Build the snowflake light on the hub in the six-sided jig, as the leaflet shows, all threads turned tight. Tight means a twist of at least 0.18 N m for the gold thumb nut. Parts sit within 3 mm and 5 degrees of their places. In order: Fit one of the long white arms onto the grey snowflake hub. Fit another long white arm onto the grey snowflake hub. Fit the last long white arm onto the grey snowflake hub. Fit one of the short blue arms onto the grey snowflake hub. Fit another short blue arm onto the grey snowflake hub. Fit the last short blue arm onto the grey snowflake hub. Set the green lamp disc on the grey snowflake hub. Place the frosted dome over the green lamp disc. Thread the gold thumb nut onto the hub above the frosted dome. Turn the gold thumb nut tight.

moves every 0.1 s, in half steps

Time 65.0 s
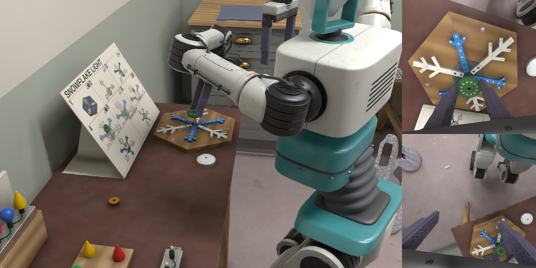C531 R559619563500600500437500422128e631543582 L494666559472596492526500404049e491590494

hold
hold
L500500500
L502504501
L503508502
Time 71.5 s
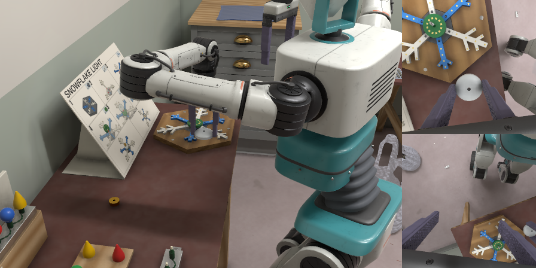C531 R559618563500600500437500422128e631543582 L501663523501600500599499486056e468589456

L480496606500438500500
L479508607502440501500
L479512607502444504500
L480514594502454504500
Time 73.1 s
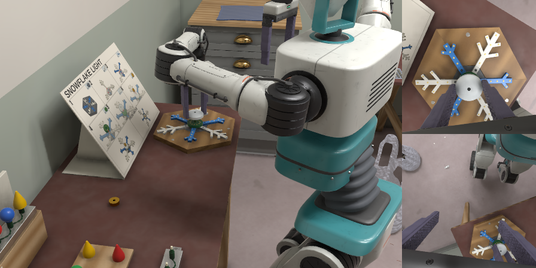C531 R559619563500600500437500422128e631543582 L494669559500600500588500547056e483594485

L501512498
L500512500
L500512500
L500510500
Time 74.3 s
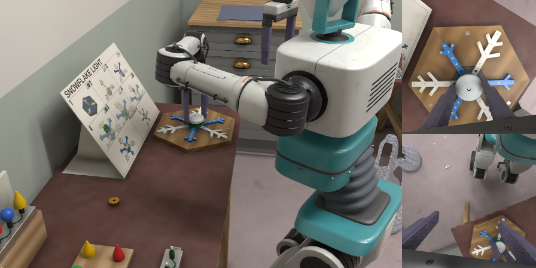C531 R559618563500600500437500422128e631543582 L494672559500600500588500547056e483596485

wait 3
L498502499
hold
hold
L499500497
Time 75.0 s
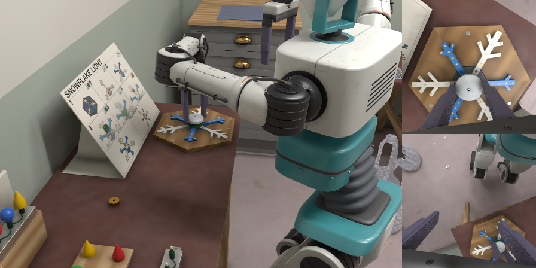C531 R559618563500600500437500422128e631543582 L494672559500600500588500547056e483596485

L501500498
L501500498
L503500499
L502500501
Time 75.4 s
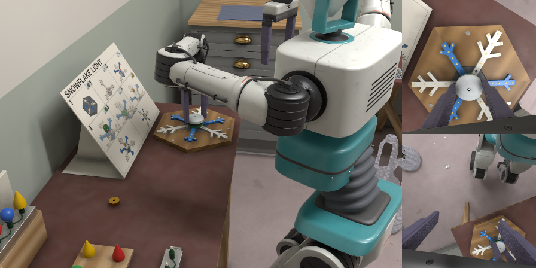C531 R559619563500600500437500422128e631543582 L494672559500600500588500547056e483596485

hold
L499500502
hold
L499504502
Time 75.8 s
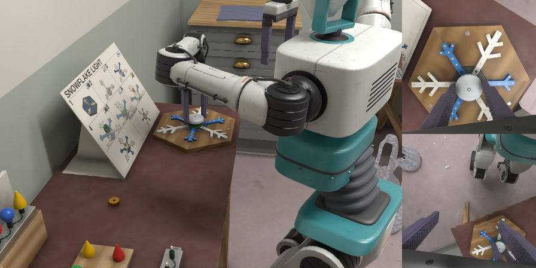C531 R559619563500600500437500422128e631543582 L494672559500600500588500547056e483596486

L500508500
L499510497
L499510497
L500506500
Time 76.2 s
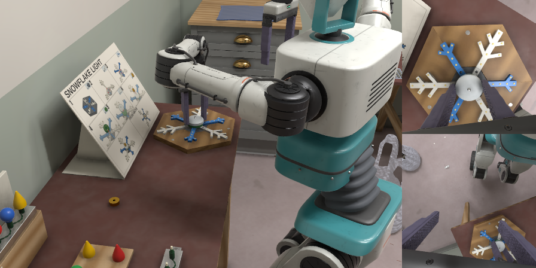C531 R559619563500600500437500422128e631543582 L494674559500600500588500547056e483597485

hold
L500502500
hold
L500502500500500500512
hold
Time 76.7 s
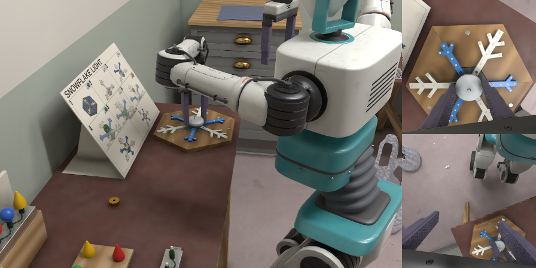C531 R559618563500600500437500422128e631543582 L494674559500600500588500547056e483597486

hold
hold
L500496500
L500476500500498500500
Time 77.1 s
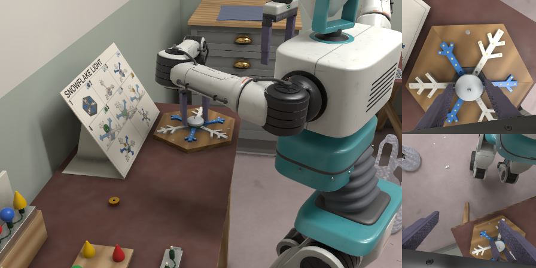C531 R559619563500600500437500422128e631543582 L494675559500600500588500547068e483597485

L498452499500496500483
L493428486500490500500
L484412469500484500500
L468430439500478500500
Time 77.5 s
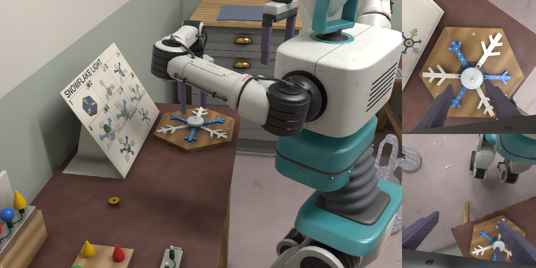C531 R559619563500600500437500422128e631543582 L492660556500600500584500554068e480589481

L452464408498476499500
L443494392498474499500
L441512388498470499500
L441518388498468499500
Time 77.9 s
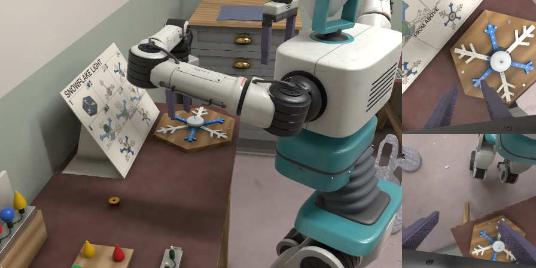C531 R559619563500600500437500422128e631543582 L482656537500600501574500568051e469587459

L443520390498468499500
L443520390498468499500
L441520388497468501500e494506391
L443520390497466501500e503506392
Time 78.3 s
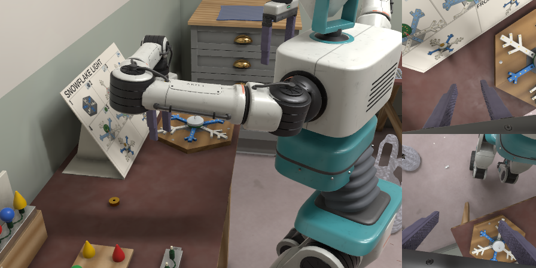C531 R559619563500600500437500422128e631543582 L468660509500600501552500585051e466589434

L443518390498468499500e510512395
L443518390498470499500e517516399
L443518390497470501500e524518404
L443520390497472501500e529516410
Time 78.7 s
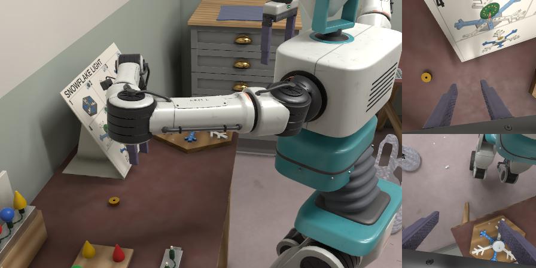C531 R559618563500600500437500422128e631543582 L455664484500600500530500596051e470592410

L443522392500474500500e533516419
L449528405500478500500
L456536420497484501500
L473540449497490501500
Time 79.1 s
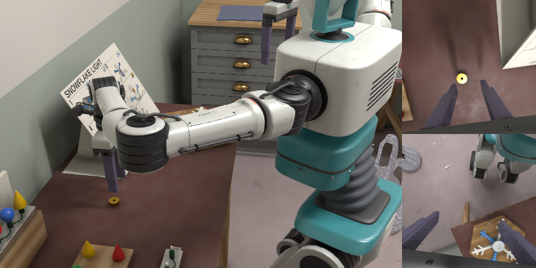C531 R559618563500600500437500422128e631543582 L445670465500600501514499599051e476596395

L489536481499494502500
L498522496
hold
L500500500
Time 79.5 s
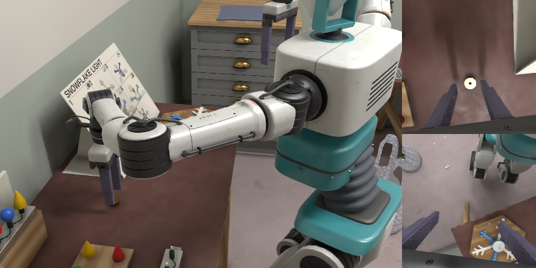C531 R559619563500600500437500422128e631543582 L443676460500600500511500599051e477597394

hold
L499502502
L498512503
L498526506
L500530504
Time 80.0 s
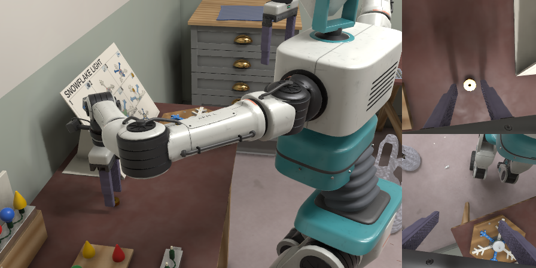C531 R559618563500600500437500422128e631543582 L442678461500600500511500599051e476598395

L499528502
L500518500
L500506500501500498460
L500502500500500500460
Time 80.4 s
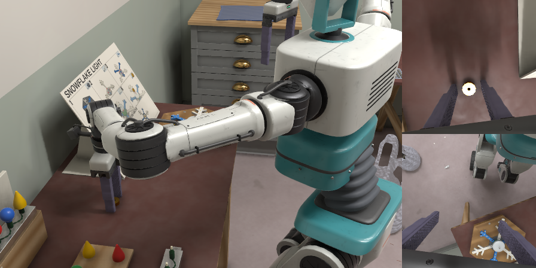C531 R559618563500600500437500422128e631543582 L442683461500600500511500599051e476599396

L500500500500500500460
hold
L500500500500500500460
hold
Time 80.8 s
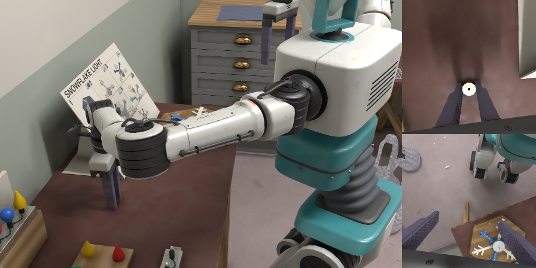C531 R559619563500600500437500422128e631543582 L442683461500600500511500599027e476599396

L502498501
L505480508500498500500
L510460518500496500500
L526456548500490500500
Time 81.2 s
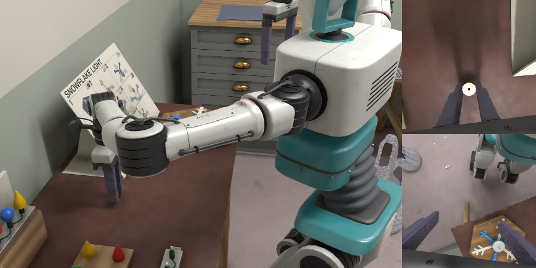C531 R559618563500600500437500422128e631543582 L443679463500600500509500600027e476598396

L543462582500482500500e476480549
L554472601500476500500e467478574
L557478608500470500500
L559482612501468498500
